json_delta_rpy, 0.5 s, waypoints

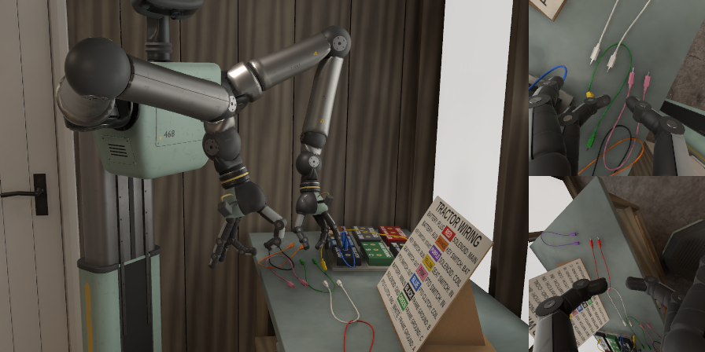R 458 -132 236, 36 10 -93, -88 -28 -38, 22, tips 0 -21 129, 23 103 129, 0 19 130, -23 102 129. L 306 343 104, 23 -26 -94, -47 -87 13, 20, tips 0 21 145, 23 -77 145, 0 -16 146, -23 -64 147. Base. Camera 1089 -1051 606, -55 81 -19, 82 57 1

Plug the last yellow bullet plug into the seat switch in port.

{"right": {"position": {"x": -1.2, "y": 1.0, "z": 0.7}, "rotation": {"roll": 0.1, "pitch": 0.0, "yaw": 0.1}, "thumb": {"thumb_x": 0.0, "thumb_y": -0.5, "thumb_z": 0.0}, "index": {"index_x": 0.0, "index_y": -0.4, "index_z": -0.5}, "middle": {"middle_x": 0.0, "middle_y": 0.4, "middle_z": 0.9}, "ring": {"ring_x": 0.0, "ring_y": 0.1, "ring_z": -0.1}}, "left": {"position": {"x": -8.0, "y": 3.0, "z": -24.8}, "rotation": {"roll": -0.3, "pitch": -0.1, "yaw": 0.1}, "thumb": {"thumb_x": 0.0, "thumb_y": -0.2, "thumb_z": 0.0}, "index": {"index_x": 0.0, "index_y": -0.1, "index_z": -0.1}, "middle": {"middle_x": 0.0, "middle_y": -0.1, "middle_z": 0.0}, "ring": {"ring_x": 0.0, "ring_y": -0.1, "ring_z": 0.0}}, "base": {"forward": 0.1, "left": -0.1, "turn_left": 0.0}}
